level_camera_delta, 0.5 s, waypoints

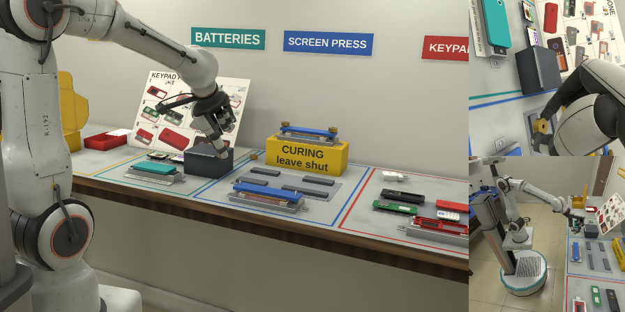R -26 343 1184, 42 90 11, -24 -1 97, 12, tips 22 42 176, 22 86 178, 10 64 89, -15 61 80, -31 59 73. Base. Camera 463, 1 29 96, 100 -2 0

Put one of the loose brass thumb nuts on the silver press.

R549537470499507499488t500509498i501490497m500500500r500500500l501500500 B500500500
